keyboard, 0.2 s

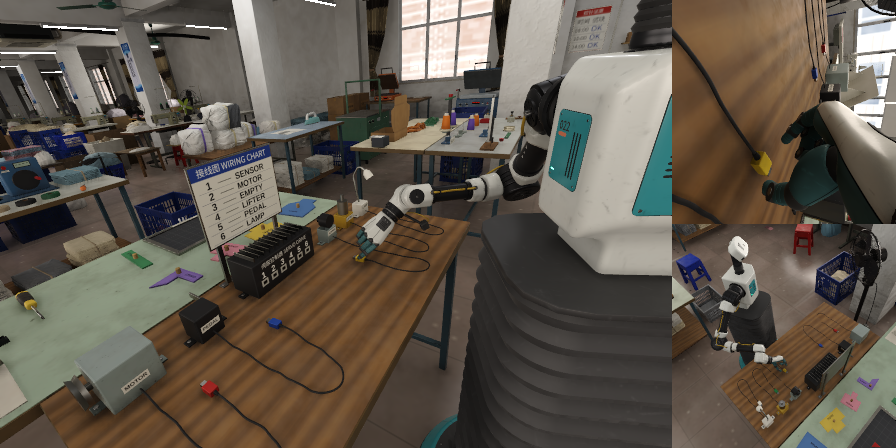R 46 522 860, -55 78 29, -46 0 -89, 32, tips 15 14 125, 15 79 125, 6 43 75, -10 40 66, -22 39 60. Base. Camera 563, -4 43 90, 100 9 0

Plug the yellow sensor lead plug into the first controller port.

> a5 f16 w3 x17 thumb 0 1 0 index 0 -3 0
